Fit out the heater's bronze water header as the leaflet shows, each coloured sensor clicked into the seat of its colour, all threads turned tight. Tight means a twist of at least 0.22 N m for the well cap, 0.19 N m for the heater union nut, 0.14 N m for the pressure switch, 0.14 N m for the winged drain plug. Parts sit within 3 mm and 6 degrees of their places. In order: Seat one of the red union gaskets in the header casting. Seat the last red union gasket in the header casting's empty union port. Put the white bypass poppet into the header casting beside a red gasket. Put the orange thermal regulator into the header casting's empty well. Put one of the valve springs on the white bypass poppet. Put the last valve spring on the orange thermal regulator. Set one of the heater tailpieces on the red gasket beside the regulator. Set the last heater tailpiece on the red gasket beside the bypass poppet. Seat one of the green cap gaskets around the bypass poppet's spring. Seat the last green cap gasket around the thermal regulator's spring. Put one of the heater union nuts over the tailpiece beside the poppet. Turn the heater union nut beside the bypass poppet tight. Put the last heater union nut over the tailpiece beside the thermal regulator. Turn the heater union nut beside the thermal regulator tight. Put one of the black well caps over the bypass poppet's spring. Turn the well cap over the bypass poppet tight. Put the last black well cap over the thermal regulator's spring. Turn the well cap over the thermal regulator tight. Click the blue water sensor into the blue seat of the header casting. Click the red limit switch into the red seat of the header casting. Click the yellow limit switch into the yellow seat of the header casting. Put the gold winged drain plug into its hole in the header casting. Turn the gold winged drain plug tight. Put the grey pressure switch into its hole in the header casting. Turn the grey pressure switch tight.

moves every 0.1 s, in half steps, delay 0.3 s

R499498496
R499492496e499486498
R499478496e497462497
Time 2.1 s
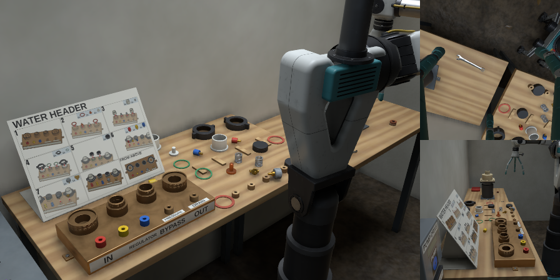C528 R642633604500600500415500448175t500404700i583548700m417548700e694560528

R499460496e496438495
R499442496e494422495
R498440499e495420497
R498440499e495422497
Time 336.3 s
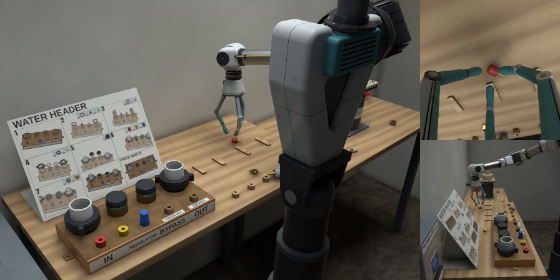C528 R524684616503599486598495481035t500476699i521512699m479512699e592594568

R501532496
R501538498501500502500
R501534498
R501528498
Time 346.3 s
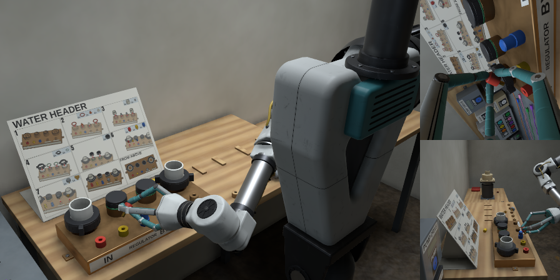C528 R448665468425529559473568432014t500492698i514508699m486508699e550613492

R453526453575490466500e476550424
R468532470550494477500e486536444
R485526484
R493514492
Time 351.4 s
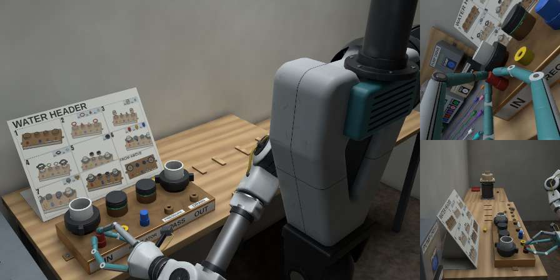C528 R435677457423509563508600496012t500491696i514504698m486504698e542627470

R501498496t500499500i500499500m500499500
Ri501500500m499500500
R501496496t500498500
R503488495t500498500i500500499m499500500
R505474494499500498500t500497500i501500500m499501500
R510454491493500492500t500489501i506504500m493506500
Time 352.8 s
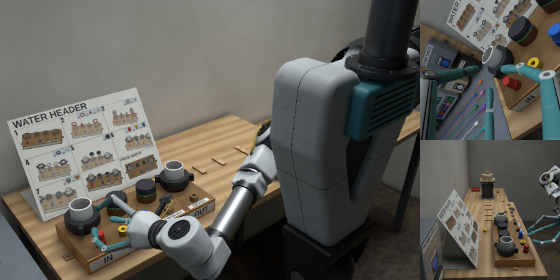C528 R439661454428535560528594479045t500472699i526514699m474514699e544621481

hold
hold
hold
R508498512t500505500i496498500m504498500
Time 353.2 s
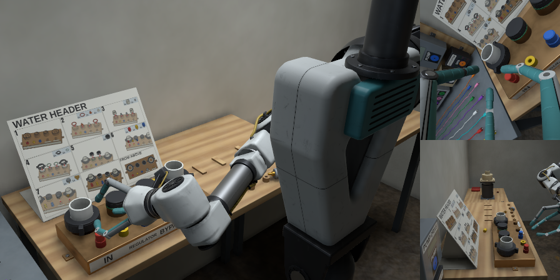C528 R441655452433551554541586469046t500471699i526514699m474514699e544617484

R517498529
R528498552m504498500
R536498567t500504499i495497499m505497499
R537498569t500512497i486492496m515492496
R534498561t500499501i500500501m500501501
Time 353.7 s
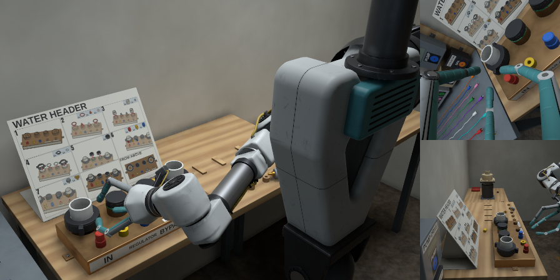C528 R442654454433551554541586469038t500475699i522513699m478513699e547616487

R524498539m495503502
hold
Rt500498500
R499498498
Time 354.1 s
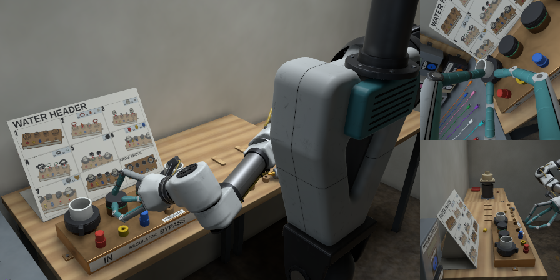C528 R448654465433551554541586469025t500480699i516509698m484509698e556613494

hold
hold
B504500500
B515500500
B531499500
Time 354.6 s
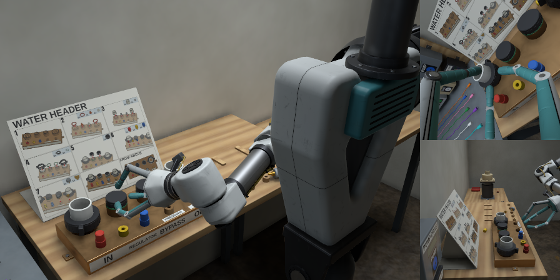C528 R449654467433551554541586469035t500475700i521512700m479512700e557613494

B545498500
B554497500
B557497500
B554498501
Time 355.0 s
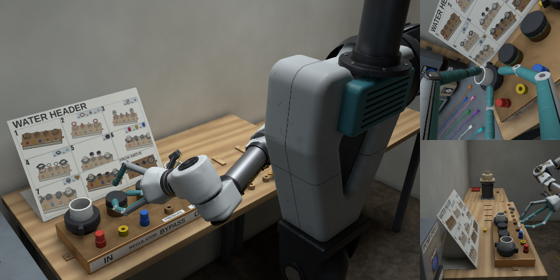C528 R444654473433551554541586469036t500475700i521512700m479512700e550613503

B546498501
B533499500
B517500500
hold
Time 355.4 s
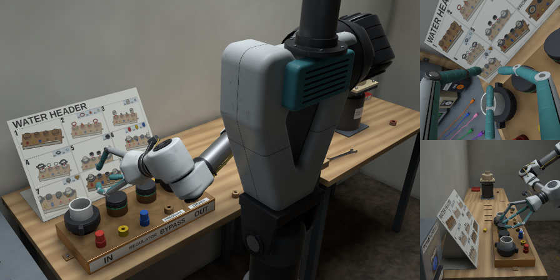C528 R429655492433551554541586469036t500475700i521512700m479512700e536613521

hold
hold
hold
hold
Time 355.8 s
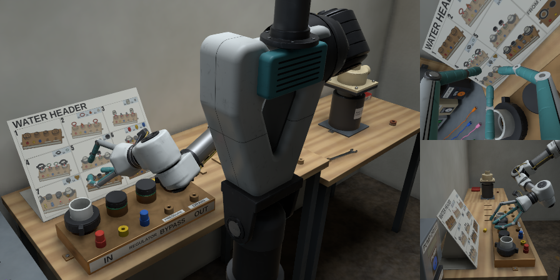C528 R425654497433551554541586469036t500475700i521512700m479512700e532613524

hold
hold
hold
R508504512488506495500
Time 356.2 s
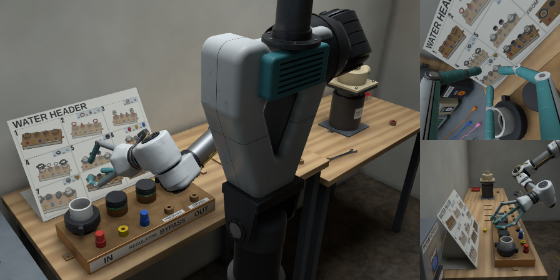C528 R425654497433551554541586469036t500475700i521512700m479512700e533613524

R517510530474512489500
R528518554455522482500
R538526572443530477500
R542530581436538473500
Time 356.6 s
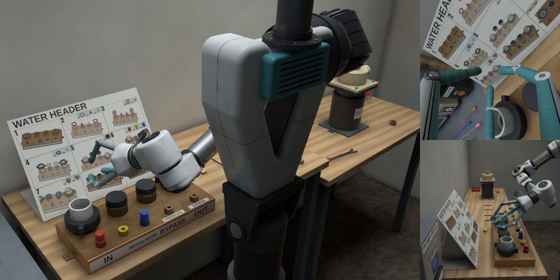C528 R426655498435554553542584466036t500475700i521512700m479512700e534613525

R543534585435542469500
R544534587436546466500
R545534589439548463500
R545536589443552460500
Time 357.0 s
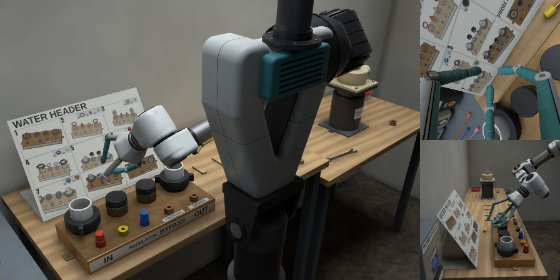C528 R433661509451576543543564436036t500475700i521512700m479512700e542610530

R545538589445554455500
R542542588449554452500
R539544584453554451500
R537548577461552451500
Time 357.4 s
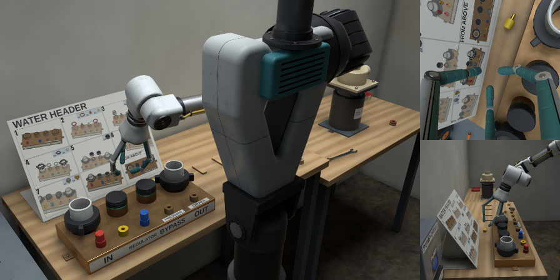C528 R442669523478595523530529409036t500475700i521512700m479512700e544606533

R531550564468548455500
R523548543478534467500
R514544525488520481500
R509530510
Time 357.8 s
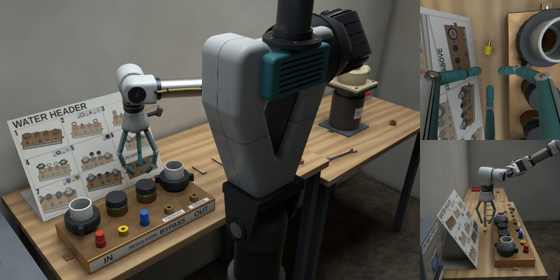C528 R450677536509600500505499400036t500475700i521512700m479512700e534603532

hold
hold
hold
hold
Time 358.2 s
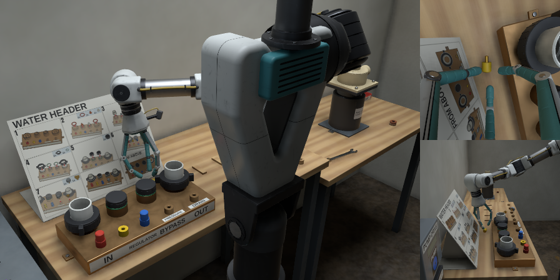C528 R453684540520598490492491401036t500475700i521512700m479512700e529603530

R499508498
R499520498
R499532498
R499538496
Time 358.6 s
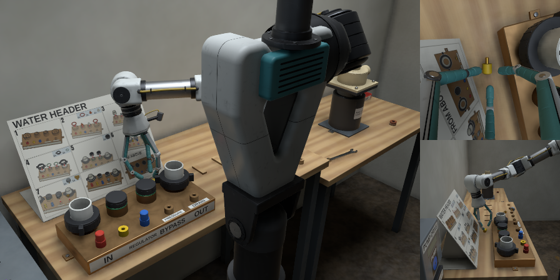C528 R453685540520598491492492401036t500475700i521512700m479512700e529603530

R499536496
R499530496
R499518498
hold
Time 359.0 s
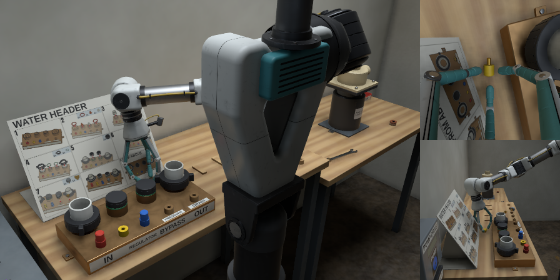C528 R453690540520598490492492401036t500475700i521512700m479512700e528605528

hold
hold
Rt500503500i497499500m502498500
Rt500506500i495497500m504497500
Rm504497500
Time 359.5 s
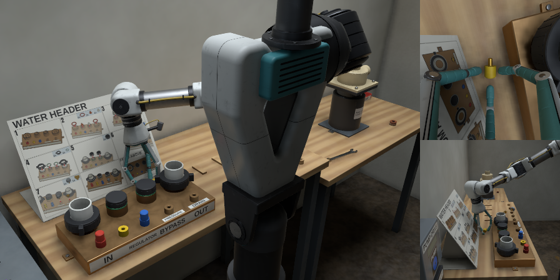C528 R453693540519598490492492401035t500475700i521512700m479512700e528606527

R501498498t500505500i496498500m504497500
Rt500504499i495497499m505497499
Rt500508497i490494496m509495497
Ri490493496
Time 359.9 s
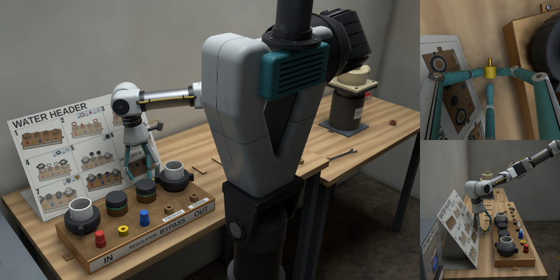C528 R453693540519598491492492401025t500481700i516510700m484509699e528606527

Rt500508498i490491496m507496498
R501494498t500508498i492489497
R507492502
R513492509i493489497m502499499
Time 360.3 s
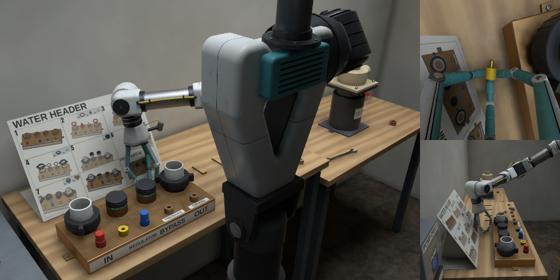C528 R453693540520598491492492401015t500484699i512511699m492504697e528606527

R526494519t500506498i496490497m499501500
R538496531499500498500t500504499i497491498m497502501
R550498537i498492498m497503501
R556496544i496492498m499501500
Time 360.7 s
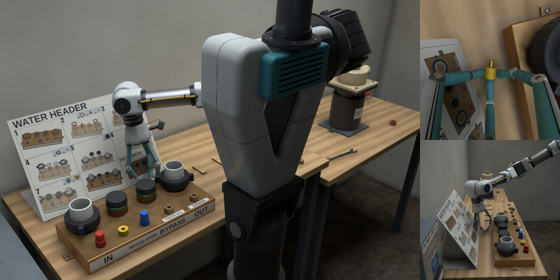C528 R455692541520598491492492401015t500483699i513510699m493504697e530606528

R556496544t500507498i494491497m502498499
R552496541t500509498i490490496m505496498
R541498532t500510497i489489495m506496498e534488515
R529498523
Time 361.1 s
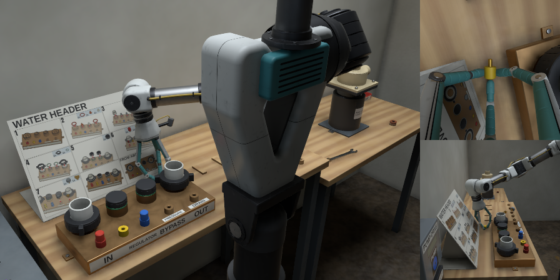C528 R462692547520597490492492401018t500483699i515509700m491506697e534605531

R518500511t500507498i492490496m500501500
R507502504t500505499i494491497m497502501
R502504499t500504499i496492498m496503502
Ri496493498
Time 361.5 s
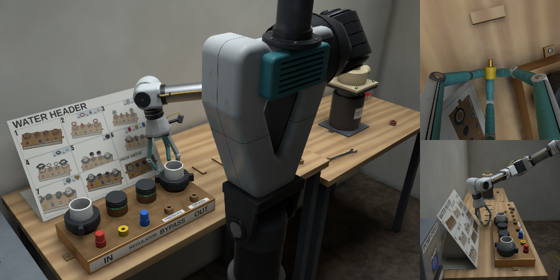C528 R469692553520597490492492401014t500483699i514509699m494503696e541604534

Rt500504499i496494498m498501501
hold
Rm499500500
hold
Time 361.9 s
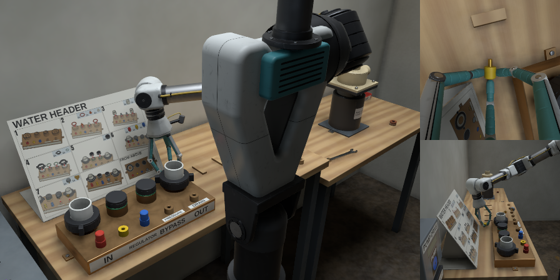C528 R470693553520597490492492401018t500483699i515509699m490506698e541604533

Rt500502499i498497499
R501496496t500499500i499500500m501500500
R501494496i501500500m500501500
Rt500499500i502501500m499501500
R499490498t500498500m497501500
R499484498t500497500i502501500m497501500
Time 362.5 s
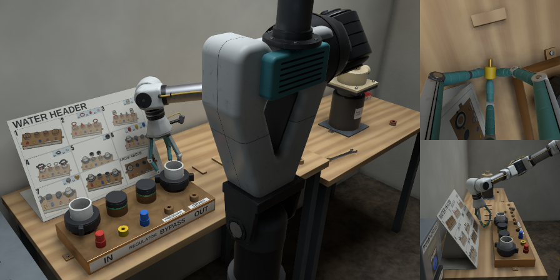C528 R470693553520597490492492401020t500481700i515510700m490506698e541604533

R499474498t500493500i506503500m491505501
R501462498t500495500i505502500m491505501
R501454498
R501448498m496502501
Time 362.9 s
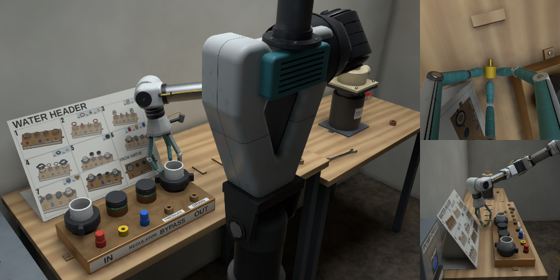C528 R469691553520597490492492401028t500477700i519512700m486508698e541603534

R499454496
hold
hold
R501494498
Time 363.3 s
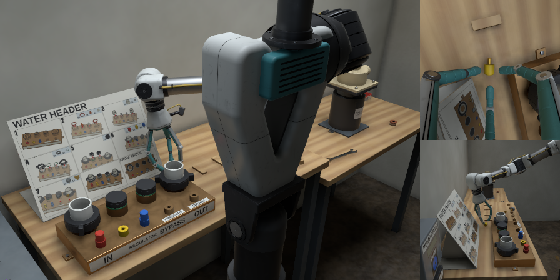C528 R470684553520597490492492401038t500474700i522513700m478513700e543601536

hold
hold
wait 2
R499480498502504499500t500501500i499499500m501500500
R499464498504512499500
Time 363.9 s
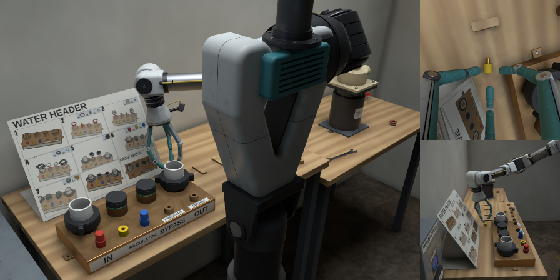C528 R470682553520597490492492401038t500474700i522513700m478513700e543600536

R499460498510542497500
R501470498513574496500
R503482497517600495500
R503486497519612494500
R501486496521614492500
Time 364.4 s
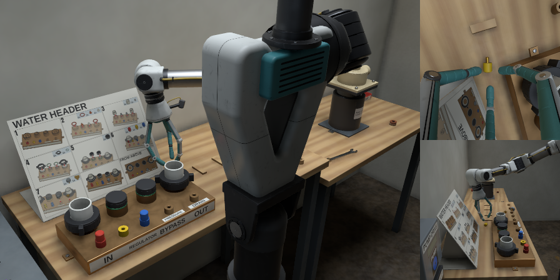C528 R469678553520598491480495402036t500475699i521512700m479513700e544600537

R501486496519616493500
R501486496519616493500e508516493
R503488497519616493500
R504488499516616491500e513500502
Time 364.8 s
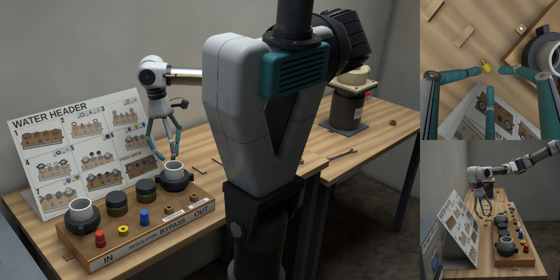C528 R470676553517598490428505431036t500475699i521512700m479513700e546603535

R503488497516618491500e513498502
R503486495514618492500e513500500
R503488495514618492500e513498502
R505492496514618492500e516498504
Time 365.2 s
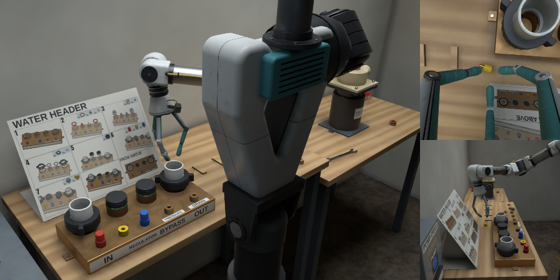C528 R470674553514598489401513490036t500475699i521512700m479513700e548604535

R506496498512618490500e515502502
R503500497512616490500
R503504495510616491500
R501506496510616491500
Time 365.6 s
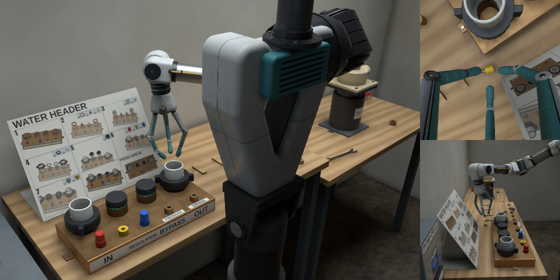C528 R470673553512599489413516546036t500475699i521512700m479513700e550604535

R501508498510618491500
R501508498509618489500
R501510498507618490500e508512493
R501510498507618490500e512506497
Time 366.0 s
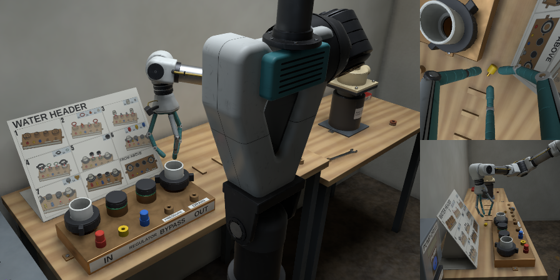C528 R471674553509599488460515590036t500475699i521512700m479513700e551607533

R501508498507618490500e511508495
R503508497505618488500
R501508498505616488500
R501518498504602491500
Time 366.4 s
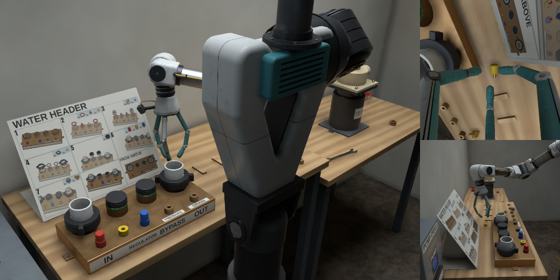C528 R471676553506599487532511594036t500475699i521512700m479513700e553611531

R499526498504584493500
R501538496503556495500
R501540498
R499530496
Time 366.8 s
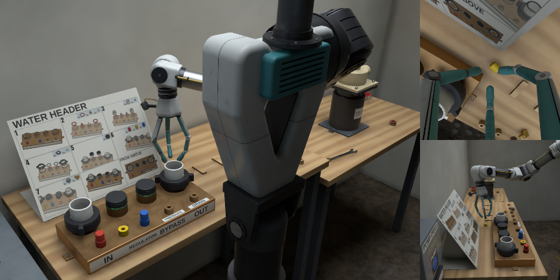C528 R471677553503599486578506562036t500475699i521512700m479513700e553615528

R499516498
R499506496500500500500
R501500498
hold
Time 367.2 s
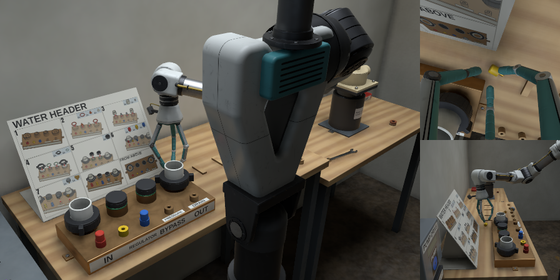C528 R471684553502599486591504542036t500475699i521512700m479513700e553619525

hold
hold
hold
hold
R501496496
